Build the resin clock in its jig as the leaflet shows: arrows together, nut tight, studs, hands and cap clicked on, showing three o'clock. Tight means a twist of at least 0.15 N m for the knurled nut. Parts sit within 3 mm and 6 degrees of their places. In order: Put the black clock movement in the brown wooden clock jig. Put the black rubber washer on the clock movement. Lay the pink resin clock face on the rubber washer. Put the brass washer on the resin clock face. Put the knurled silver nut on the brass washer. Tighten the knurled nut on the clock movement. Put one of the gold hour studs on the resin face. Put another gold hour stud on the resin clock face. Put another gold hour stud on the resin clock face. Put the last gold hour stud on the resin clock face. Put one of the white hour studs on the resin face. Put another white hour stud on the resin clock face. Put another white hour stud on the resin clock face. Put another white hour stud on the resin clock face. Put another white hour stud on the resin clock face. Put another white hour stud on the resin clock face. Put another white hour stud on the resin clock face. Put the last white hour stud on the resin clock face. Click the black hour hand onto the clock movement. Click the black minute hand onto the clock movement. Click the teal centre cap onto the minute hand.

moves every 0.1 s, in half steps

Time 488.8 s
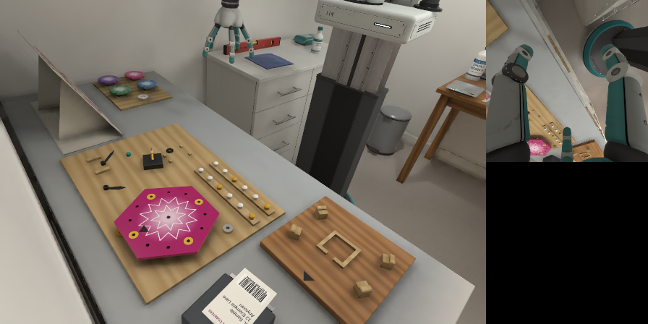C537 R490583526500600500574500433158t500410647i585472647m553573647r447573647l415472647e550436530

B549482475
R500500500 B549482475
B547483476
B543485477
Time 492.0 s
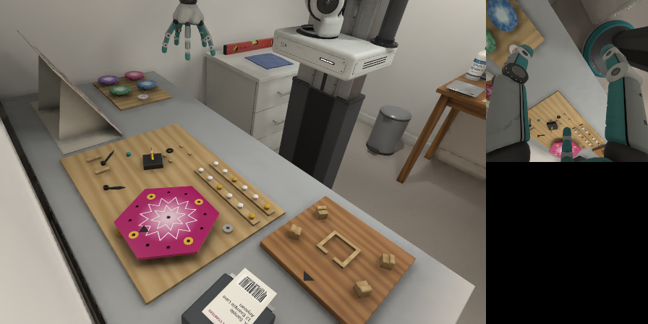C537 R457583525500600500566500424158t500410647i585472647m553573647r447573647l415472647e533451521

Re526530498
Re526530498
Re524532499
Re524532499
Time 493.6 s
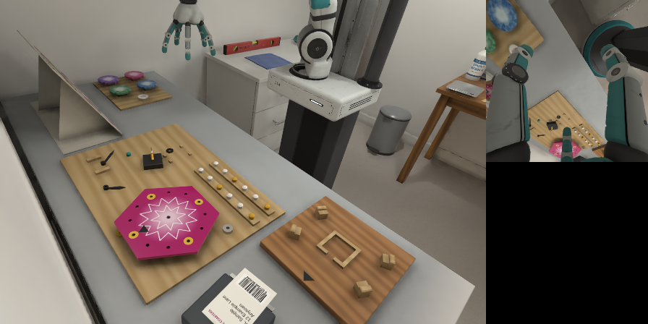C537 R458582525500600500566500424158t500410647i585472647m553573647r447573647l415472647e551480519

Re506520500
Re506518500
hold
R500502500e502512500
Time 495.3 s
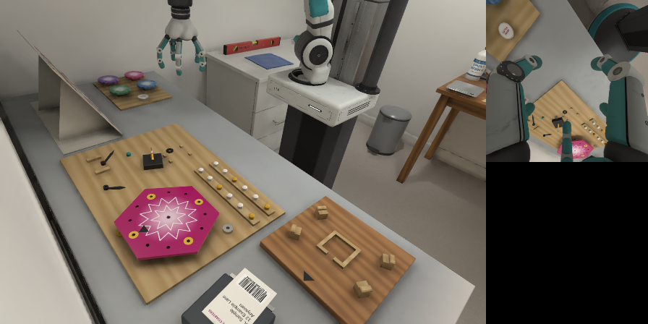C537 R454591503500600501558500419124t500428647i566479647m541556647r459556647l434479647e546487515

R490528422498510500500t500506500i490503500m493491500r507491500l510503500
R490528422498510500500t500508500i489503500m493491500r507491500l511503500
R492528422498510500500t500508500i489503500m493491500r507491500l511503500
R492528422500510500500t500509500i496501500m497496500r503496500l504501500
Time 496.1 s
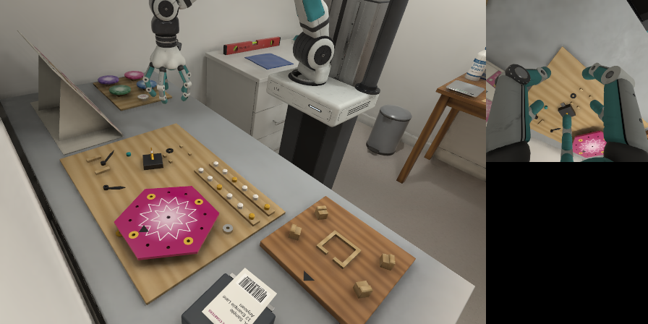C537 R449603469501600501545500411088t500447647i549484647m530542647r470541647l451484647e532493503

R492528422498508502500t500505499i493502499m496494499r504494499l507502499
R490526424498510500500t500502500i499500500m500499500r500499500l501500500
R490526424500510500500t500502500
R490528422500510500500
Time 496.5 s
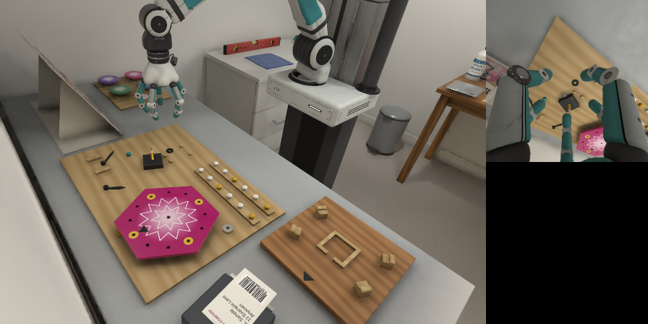C537 R447610453500600501539500408083t500449647i547485647m529539647r471539647l454485647e526499495

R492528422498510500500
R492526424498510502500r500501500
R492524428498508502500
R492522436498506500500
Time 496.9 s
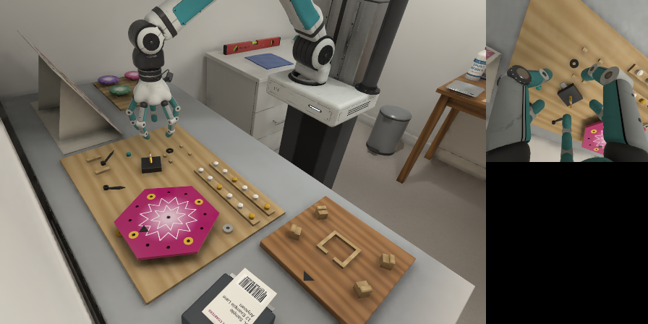C537 R445616436500600501532501405084t500450647i547484647m530540647r470540647l453484647e520506486

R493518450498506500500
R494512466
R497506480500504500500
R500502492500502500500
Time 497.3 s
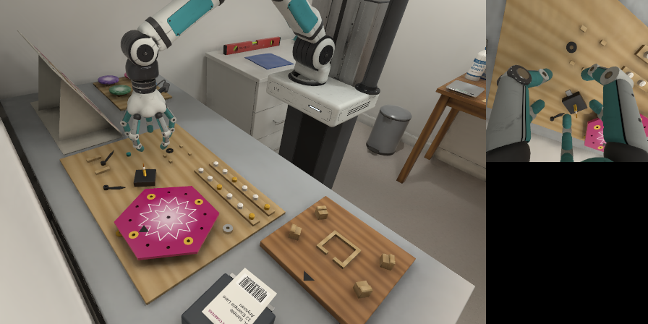C537 R444619427501600501529500404084t500450647i547484647m530540647r471541647l453484647e517511481

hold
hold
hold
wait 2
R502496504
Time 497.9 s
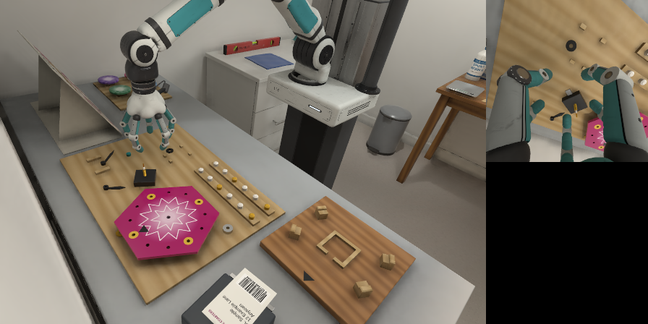C537 R443619427500600500529500404084t500450647i547484647m530540647r471541647l453484647e517511481

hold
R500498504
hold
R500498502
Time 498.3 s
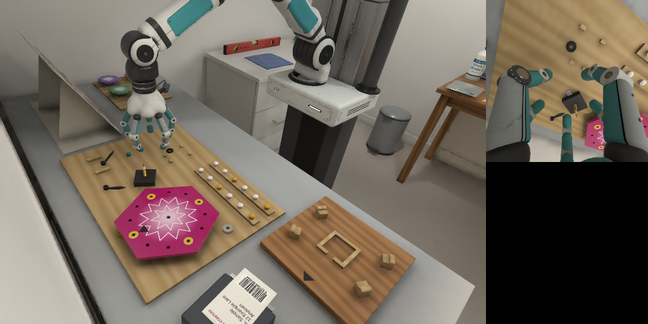C537 R443619427500600500529500404084t500450647i547484647m530540647r471541647l453484647e517511481

R500498496
R501498488500502500500
R500498472500506500500
R499498450500510500500
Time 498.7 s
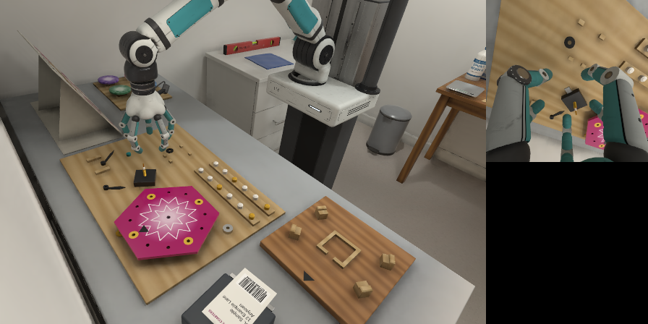C537 R443619424500600500527500404084t500450647i547484647m530540647r471541647l453484647e517512479

R498498436498512500500
R500498432498514500500
R501498444500512500500
R500498462500508500500
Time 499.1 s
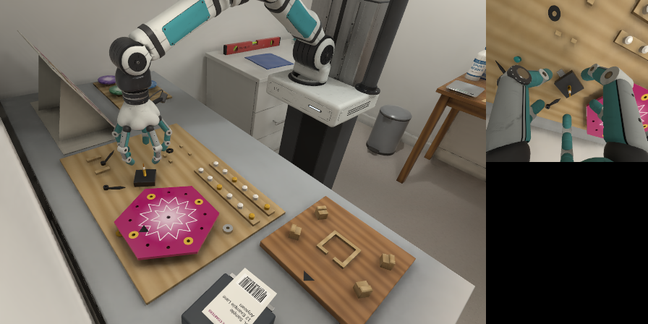C537 R443619410500600501518500402084t500450647i547484647m530540647r471541647l453484647e515519472

R499498482
R502498494
hold
hold
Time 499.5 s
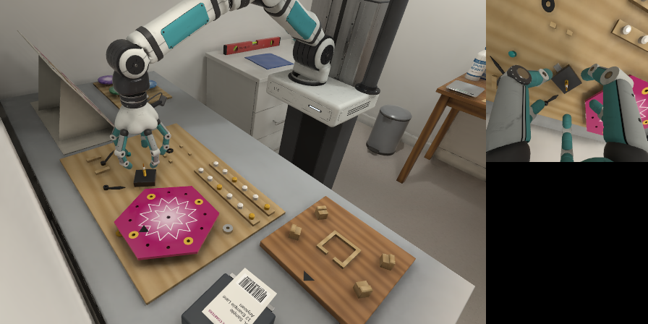C537 R443619407500600500516500401084t500450647i547484647m530540647r471541647l453484647e515521471

hold
R500508504
R500522502
R500542502
R500554500
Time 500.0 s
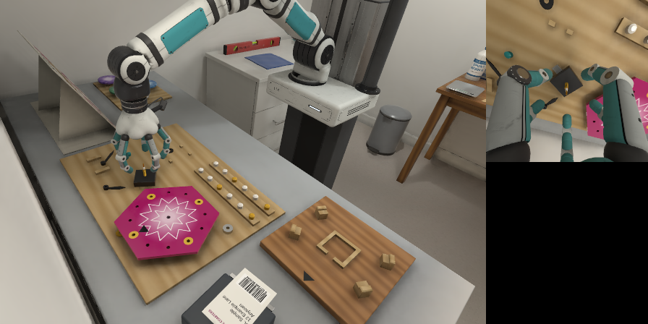C537 R443624407500600500516500401084t500450647i547484647m530540647r471541647l453484647e514523470

R502552500500498502500
R500538500
R502526502
R500516504
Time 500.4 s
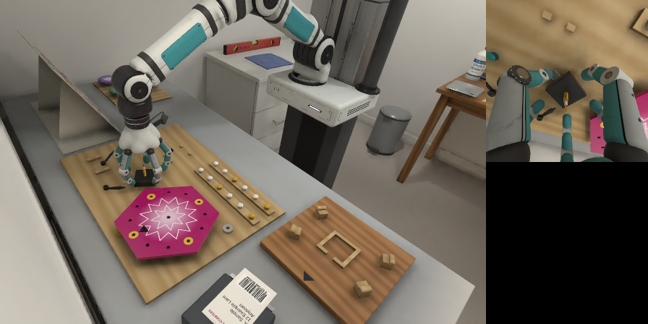C537 R443633407500600500517500401084t500450647i547484647m530540647r471541647l453484647e512526468

R500506504
R500502502
hold
hold
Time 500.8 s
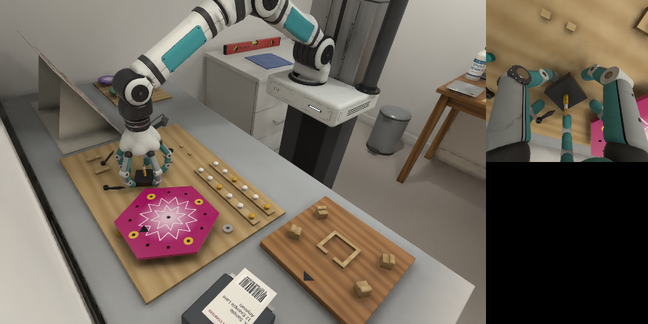C537 R443634407500600500517500401084t500450647i547484647m530540647r471541647l453484647e512527468

R500484504
R500466504
R500444504
R500430506498502498500
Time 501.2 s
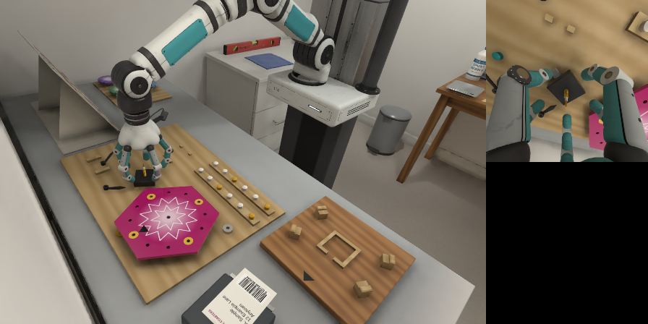C537 R443628407499600500517500401084t500450647i547484647m530540647r471541647l453484647e514524469

R500438506
R500458504500502500500
R500480502
hold
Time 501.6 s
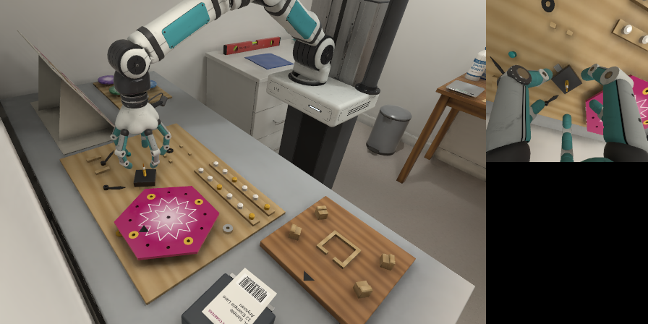C537 R443619408500600500516500401084t500450647i547484647m530540647r471541647l453484647e515520471

R500498502
hold
R500496502
R500490502
R500480502
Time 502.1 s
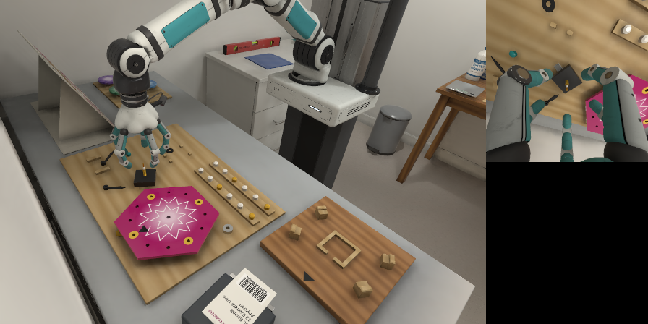C537 R443618408500600500516500401084t500450647i547484647m530540647r471541647l453484647e515520471

R500466502
R500458504
R500464504
R502474504
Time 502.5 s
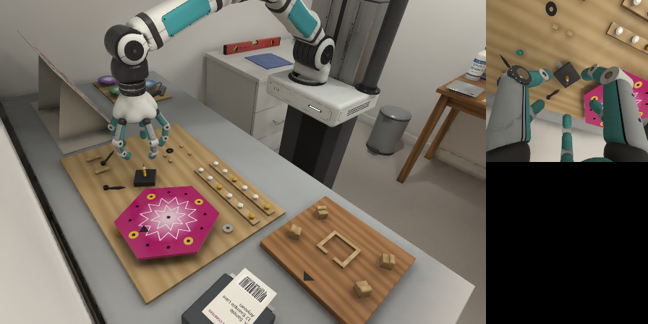C537 R443611408500600500516500401084t500450647i547484647m530540647r471541647l453484647e517518472

hold
R500494502
R500498502
R500498502
hold
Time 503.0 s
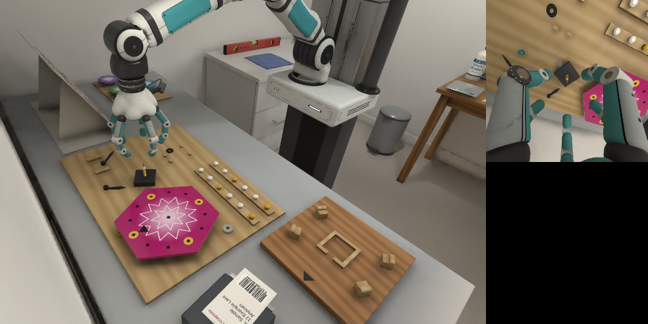C537 R443609408500600500516500401084t500450647i547484647m530540647r471541647l453484647e517518472

R500490502
R500478502e498484498
R500462502e498466498
R500450504e498456498
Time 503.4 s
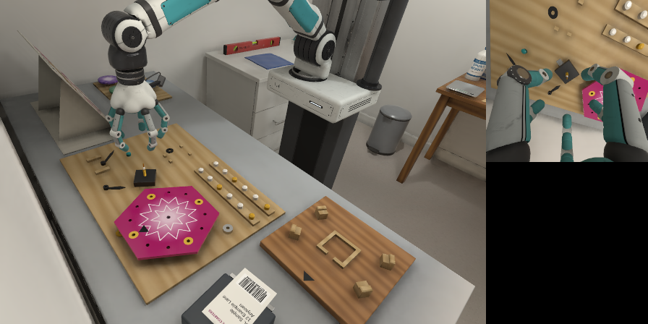C537 R443604407500600500516500401084t500450647i547484647m530540647r471541647l453484647e517514472

R502444504e500456500
R500448502e500458500
R500452502e498460498
R500456502e498462498
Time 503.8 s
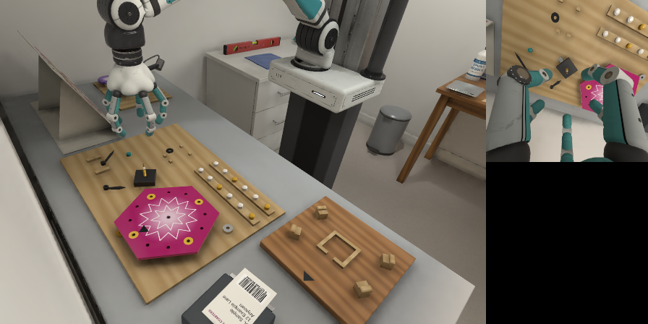C537 R443593408500600500516500401084t500450647i547484647m530540647r471541647l453484647e517504473

R500456502e498462498
R500458502e498462498
R500458504e498462498
R502458504e498462498
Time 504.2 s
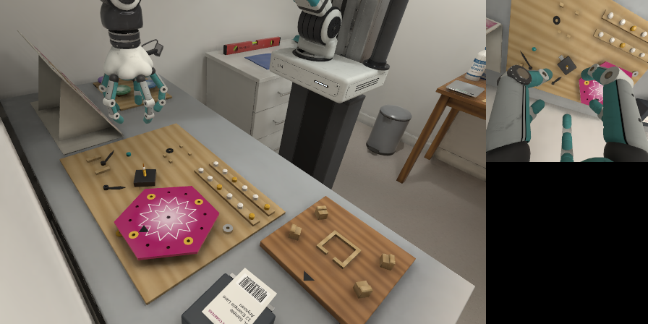C537 R443584408500600500516500401084t500450647i547484647m530540647r471541647l453484647e517495473

R500460504e498462498
R500466502e496464496
R500480502e496476496
hold
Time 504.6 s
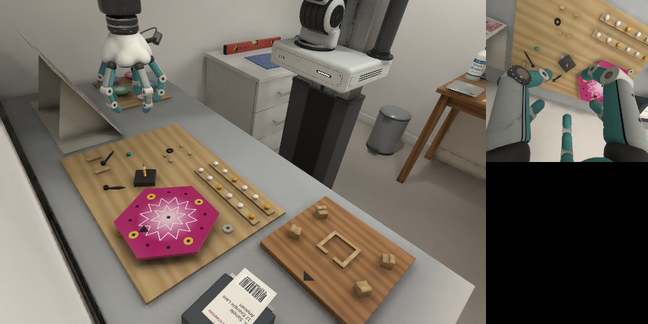C537 R443579407500600500516500401084t500450647i547484647m530540647r471541647l453484647e517487472

hold
hold
hold
hold
R500508504
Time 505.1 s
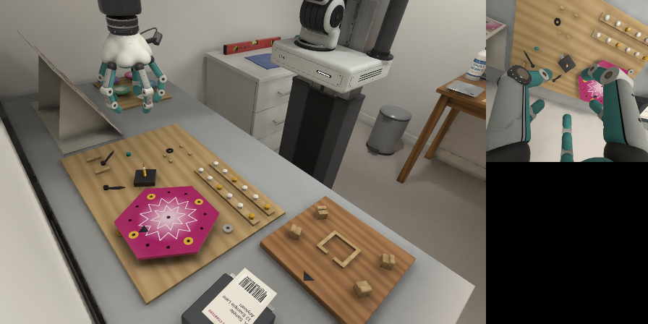C537 R443579407500600500516500401084t500450647i547484647m530540647r471541647l453484647e517487472

R500520504
R502542502
R502560500
R502580500
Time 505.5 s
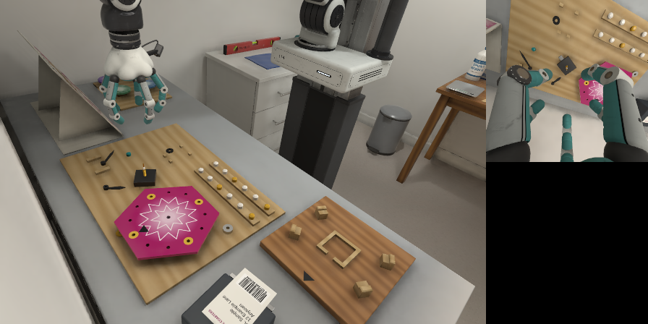C537 R443588407500600500516500401084t500450647i547484647m530540647r471541647l453484647e515490471

R500590500500498500500
R500594500
R500592498
R500584500
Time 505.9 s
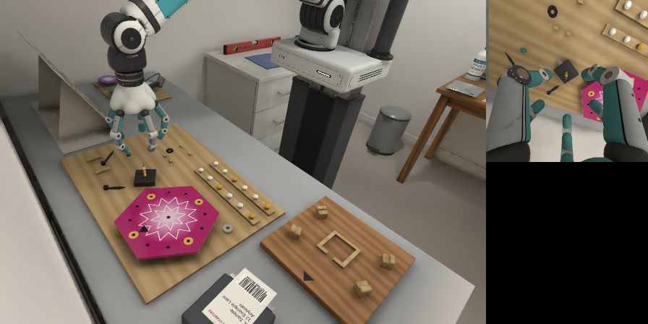C537 R443608407500600500517500401084t500450647i547484647m530540647r471541647l453484647e511499467

R500572500
R500550502
R502528502
R502510502
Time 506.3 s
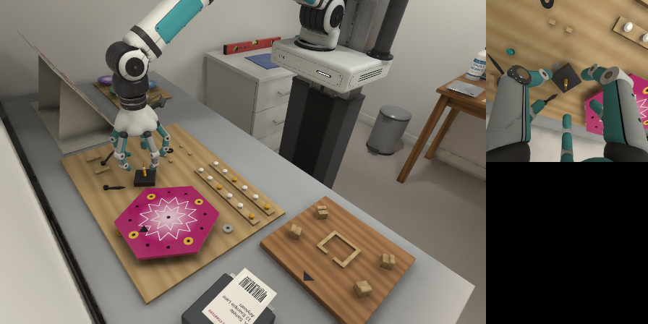C537 R443620406500600500517500401084t500450647i547484647m530540647r471541647l453484647e509505465

hold
hold
R500508504
R498522502
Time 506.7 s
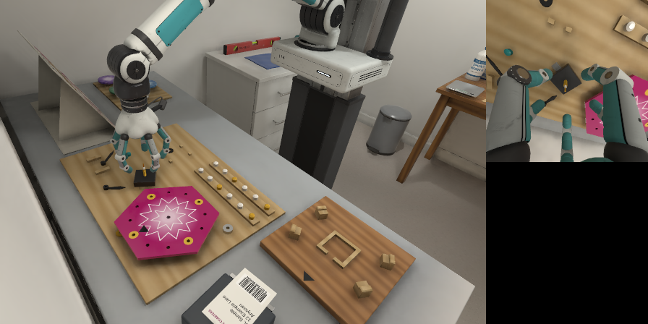C537 R443622406500600500517500401084t500450647i547484647m530540647r471541647l453484647e509506465

R498542502
R500556502
R500552502
R500538502
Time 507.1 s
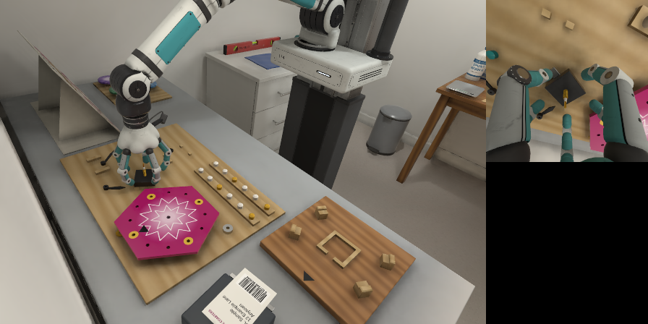C537 R443633406500600500517500401084t500450647i547484647m530540647r471541647l453484647e507513463

R500524502
R500516502
R500508504
hold
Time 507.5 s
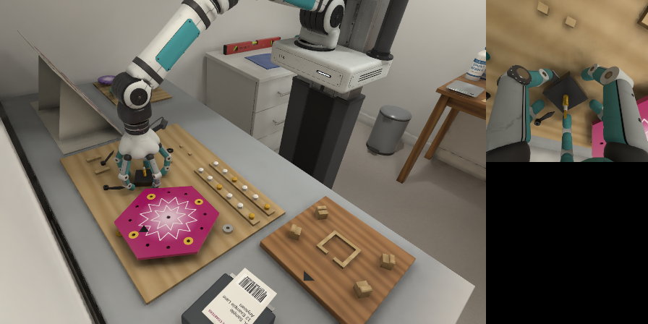C537 R443636406500600500517500401084t500450647i547484647m530540647r471541647l453484647e506516462

hold
R502498502
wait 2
Rt500504500i496502500m497497500r502497500l504502500
Rt500507500i493503500m495494500r504494500l507503500
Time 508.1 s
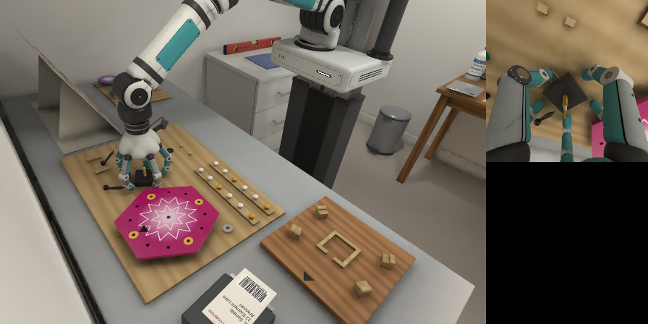C537 R443636406500600500517500401083t500450647i547484647m529540647r471540647l453484647e506515462

Rt500510500i490504500m493492500r506491500l510504500
Rt500511500i489504500m493491500r507490500l511504500
Rt500511500i489503500m493491500r507490500l511503500
Rt500511500i489503500m493490500r507491500l511503500
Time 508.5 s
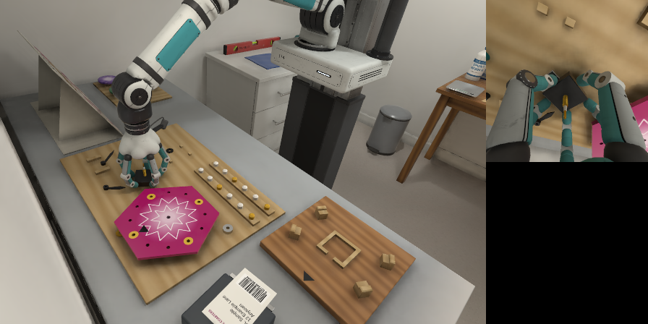C537 R443636406500600500517500401060t500462647i535489647m522531647r477531647l465489647e506515462

Rt500504498i496501498m497496498r503496498l504501498
Rt500508496i490503495m493490495r507490495l510503495
Rt500513494i483505492m489484491r511484491l517505492
Rt500515494i483505492l518506492
